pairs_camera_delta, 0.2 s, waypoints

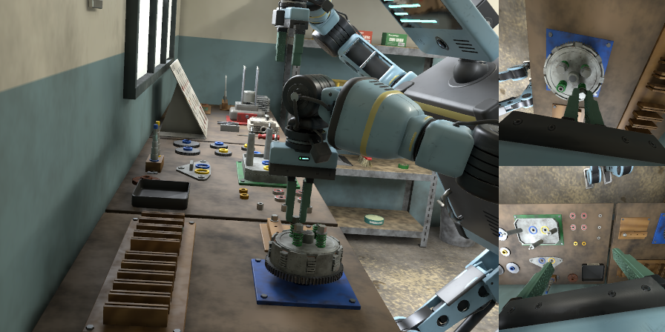R 95 -264 1419, -8 97 24, 27 25 -93, 110. L 81 84 1003, -9 96 26, -100 -9 -1, 12. Base. Camera 434, 8 -97 -24

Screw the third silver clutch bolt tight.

R: position x=+0 y=+0 z=+0 | L: position x=+0 y=+0 z=-1 rotation rx=-3.1 ry=+27.3 rz=+7.6 grip=-12 | base forward=+0 left=+0 turn_left=+0.0
